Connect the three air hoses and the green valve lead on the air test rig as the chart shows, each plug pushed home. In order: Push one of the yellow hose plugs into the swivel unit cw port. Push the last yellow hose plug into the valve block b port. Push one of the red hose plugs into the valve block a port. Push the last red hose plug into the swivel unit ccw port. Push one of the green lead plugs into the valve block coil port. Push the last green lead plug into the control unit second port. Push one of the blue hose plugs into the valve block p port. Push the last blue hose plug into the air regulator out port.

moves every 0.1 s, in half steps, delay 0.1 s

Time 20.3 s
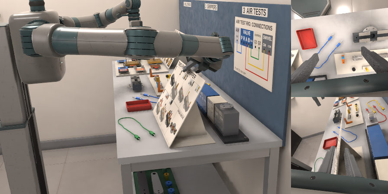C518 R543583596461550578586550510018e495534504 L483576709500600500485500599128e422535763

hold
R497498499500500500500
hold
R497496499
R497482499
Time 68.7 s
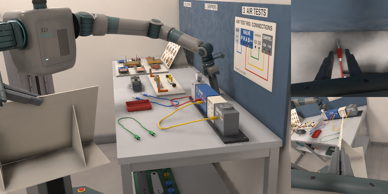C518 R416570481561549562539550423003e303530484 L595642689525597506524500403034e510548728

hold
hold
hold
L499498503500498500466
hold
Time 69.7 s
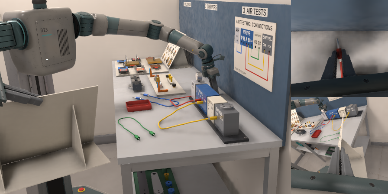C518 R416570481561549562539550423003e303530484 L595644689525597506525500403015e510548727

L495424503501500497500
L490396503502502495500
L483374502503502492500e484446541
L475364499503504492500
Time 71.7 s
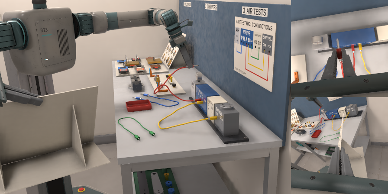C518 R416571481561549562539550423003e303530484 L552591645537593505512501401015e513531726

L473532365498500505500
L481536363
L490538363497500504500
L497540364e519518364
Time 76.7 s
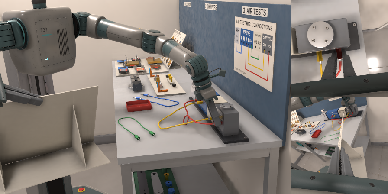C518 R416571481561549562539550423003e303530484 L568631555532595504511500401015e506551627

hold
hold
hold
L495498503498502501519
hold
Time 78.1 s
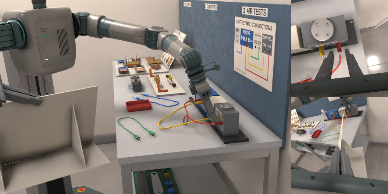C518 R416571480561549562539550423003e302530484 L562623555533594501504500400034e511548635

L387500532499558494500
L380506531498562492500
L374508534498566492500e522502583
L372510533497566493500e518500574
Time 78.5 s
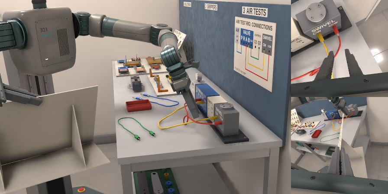C518 R416570481561549562539550423003e302530484 L545622560537592490474500404034e517547651

L370508534495566494500
L370510534495566494500
L370516534495568494500
L373522530493566495500
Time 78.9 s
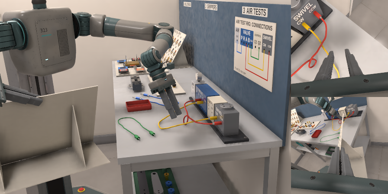C518 R416570481561549562539550423003e303530484 L524623564535590474440500420034e520548664

L382528528493562495500e501522548
L399530524492554497500e499520538
L423526519495542498500
L444520513496530500500
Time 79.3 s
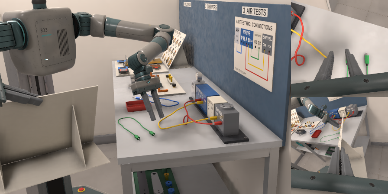C518 R416570481561549562539550423003e303530484 L505627569527587459416500445034e520551673

L469512508
hold
hold
hold
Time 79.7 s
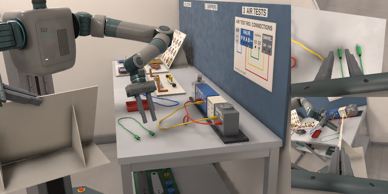C518 R416571481561549562539550423003e303530484 L498630570521587455410500457034e520553675

L505514496
L508532489
L510548489
L507556492501500497500e491532482
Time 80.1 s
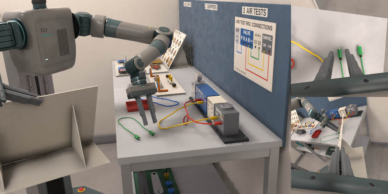C518 R416571481561549562539550423003e303530484 L499633569521587455410499457034e520554675

L505552496e491532486
L502544499e492526488
L499528503e496516495
hold
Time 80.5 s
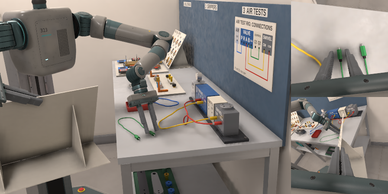C518 R416571481561549562539550423003e303530484 L500642568522587455410500457034e519559673

hold
hold
hold
L499498503498498501466
hold
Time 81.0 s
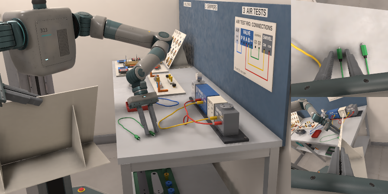C518 R416571481561549562539550423003e303530484 L500643568522587455410501457034e518560673

hold
L499498503500500500500
L499488503
L502470504
L510450511500490500500
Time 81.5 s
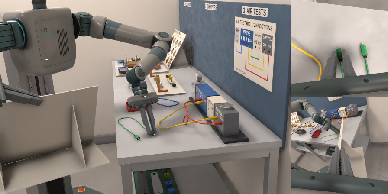C518 R416571481561549562539550423003e303530484 L500643568522587455410500456015e518560673

L522438523500476500500
L532432534500464500500e509468509
L540430541500456500500
L546430545500452500500
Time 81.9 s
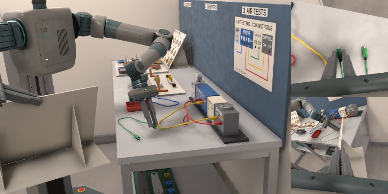C518 R416571481561549562539550423003e303530484 L503633571528587458417500445015e520555675

L549432545500450500500
L550438549500450500500
L555446554500450500500
L560454560500450500500e504476518
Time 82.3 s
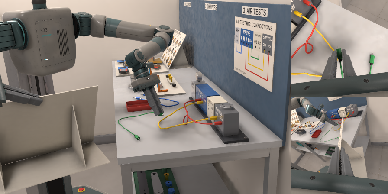C518 R416571481561549562539550423003e303530484 L510623577537587466433499426015e521552677

L566464564500450500500e504478522
L571474568500450500500e502482523
L576484570500450500500e501490530
L582492574500450500500e500492533
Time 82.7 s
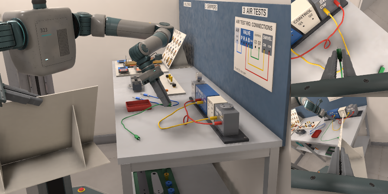C518 R416571481561549562539550423003e303530484 L521617587544587478456499410015e521548681

L586500578503450501500
L590506581503450501500
L591510583501450502500
L587520580500454500500
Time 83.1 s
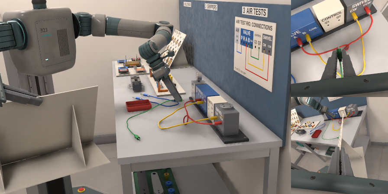C518 R416571481561549562539550423003e303530484 L535617599548587492483500401015e521547687

L581534572500458500500
L567544556499468498500
L546546536
L525536519499492498500e497512499
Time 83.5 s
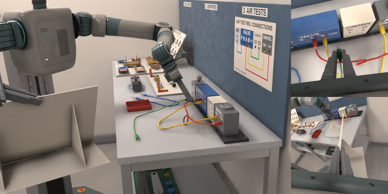C518 R416570481561549562539550423003e303530484 L548622611548588504508500400015e520550693

L509522509
L504508503
L501502502500500500500
hold
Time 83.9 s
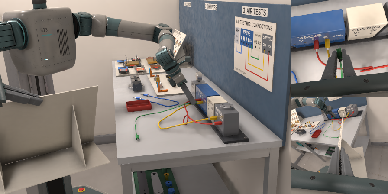C518 R416571481561549562539550423003e303530484 L552627613548587505511500401015e520551693

L499498503
L501498502
L512498503
L526502503500502500500
L534508506
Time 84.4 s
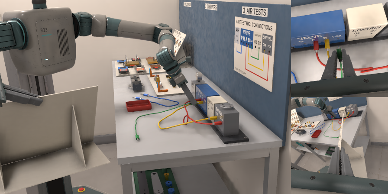C518 R416571481561549562539550423003e303530484 L553627613548587505511500401015e520551693

L536516505
L532516507
L527512505499502498500
L522506505
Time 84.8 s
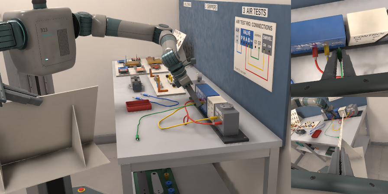C518 R416571481561549562539550423003e303530484 L559629613548587505510500401015e520552693

L520502506
L522498505
L525500506
L525500506
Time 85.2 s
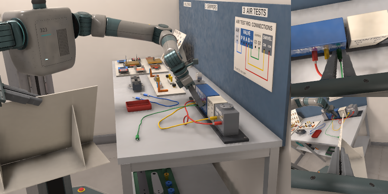C518 R416570481561549562539550423003e303530484 L561630613548588505510500400015e520552693

L520500506
L509500505
L504500503
L499500503
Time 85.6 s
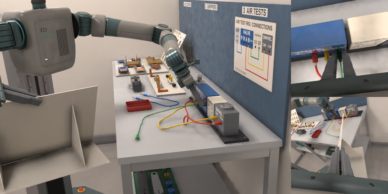C518 R416571481561549562539550423003e303530484 L562630613548588505510500400015e520552693

L495500503
hold
L495498503
hold
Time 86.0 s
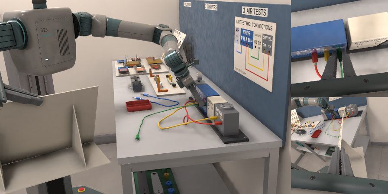C518 R416571481561549562539550423003e303530484 L562630613549587505510500400015e520552693

hold
L495498503501500502519
hold
hold
hold
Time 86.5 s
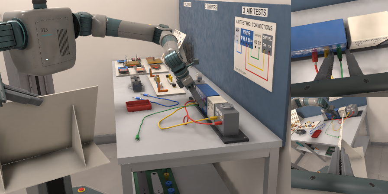C518 R416570481561549562539550423003e303530484 L561630613549587505510500400034e520552693

L496490502
L492474502
L476456492500510500500
L453444476500526500500
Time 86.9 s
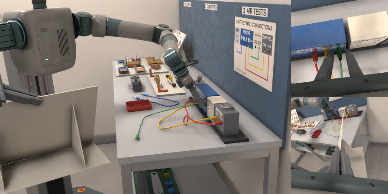C518 R416571481561549562539550423003e303530484 L561629613548587505510500400034e520552693

L428452457500546500500e504472509
L410472441500566500500
L400492431500578500500
L393504425498586501500
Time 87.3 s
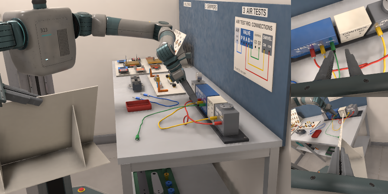C518 R416571481561549562539550423003e303530484 L551621607549587495488500401034e520548695

L390508424498588501500e499500503
L388510423498590501500e501498497
L386508424498590501500e502494486
L384510425498590501500
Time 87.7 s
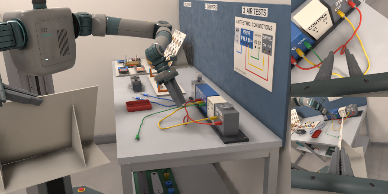C518 R416570481561549562539550423003e303530484 L534622594541587472443501418034e520548696

L385512427498588501500
L386516429498588501500
L390522433498586501500e505498460
L398528440498582501500e505494451
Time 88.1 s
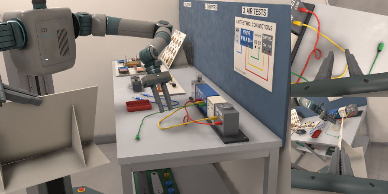C518 R416571481561549562539550423003e303530484 L515624582522587456410501456034e521548692

L415528452499570503500
L434524465499554503500
L456516479498534501500
L476508492498518501500
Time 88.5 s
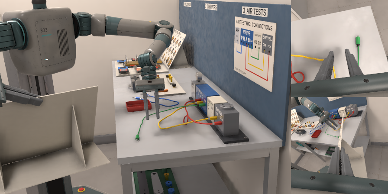C518 R416571480561549562539550423003e303530484 L500629572502587451400500496034e521547684

hold
hold
hold
hold
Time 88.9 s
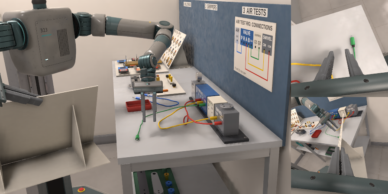C518 R416570481561549562539550423003e303530484 L497630571498587451400500504034e521547683

L488502493
L476506483
L458512467
L445518455e495526438
L439526452e491532431
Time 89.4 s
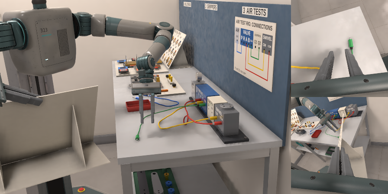C518 R416570481561549562539550423003e303530484 L494631568497587451400500504034e521549680

L442532453497502499500
L456538468
L472540483
L488538494
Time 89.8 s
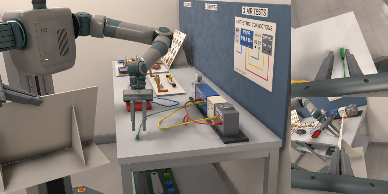C518 R416571480561549562539550423003e303530484 L485637560497587450400500505034e519555669

L496534500
L499522503
hold
hold
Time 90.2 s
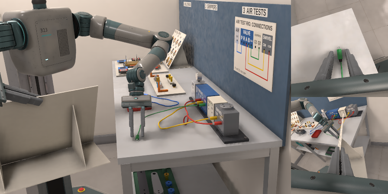C518 R416570481561549562539550423003e303530484 L484643559497586450400500505034e518560668

hold
L499498503
hold
L499498503500500500466
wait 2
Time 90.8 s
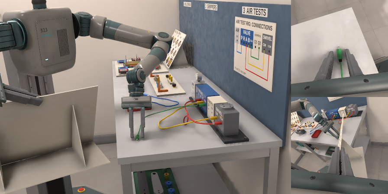C518 R416571481561549562539550423003e303530484 L483643559497586450400500505020e518560668

hold
L499488503500498500500
L502472504e505480496
L512452507500490500500e508470503
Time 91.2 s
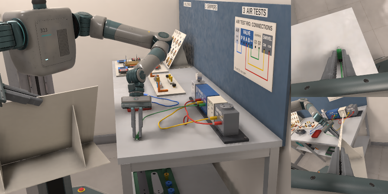C518 R416571481561549562539550423003e303530484 L483642559497587450400500505015e518560668

L528440513500478500500e511466513
L544432521500468500500
L555430527500460500500
L560430529500454500500
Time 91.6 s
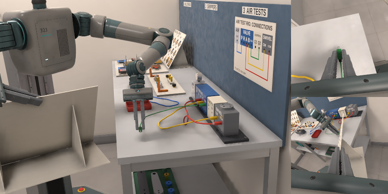C518 R416571481561549562539550423003e303530484 L488633561504587450400500492015e519555670

L564434531500452500500
L566438531499452498500
L567446528499452498500e505476511
L567458528502452499500
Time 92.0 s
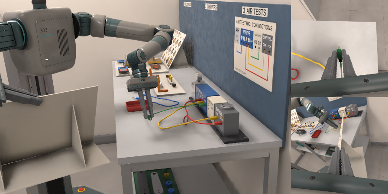C518 R416571481561549562539550423003e303530484 L500622566518586453407500463015e521550676

L568466527502450499500
L569474529502450499500
L569480529499452498500
L568484527499452498500
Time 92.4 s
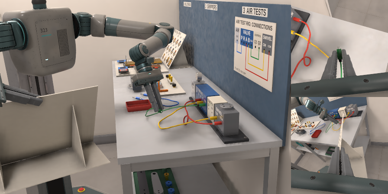C518 R416571481561549562539550423003e303530484 L510617570529587460419500441015e521549676

L567488528500452500500e500496491
L568492527500452500500e500494487
L568496527500452500500
L568500527499452498500
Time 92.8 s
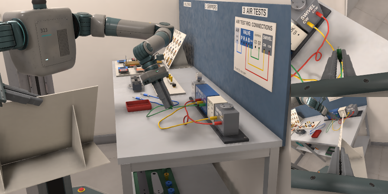C518 R416571481561549562539550423003e303530484 L522616574539587469438500422015e521548676

L567502528499452498500
L567504528499452498500
L567504528502452499500
L567506528502450499500
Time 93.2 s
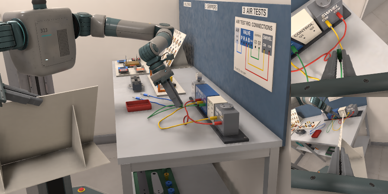C518 R416570481561549562539550423003e303530484 L533616578546587481461500408015e521549674

L567506528500452500500
L564508527499452498500
L564510527499454498500
L561518526499458498500
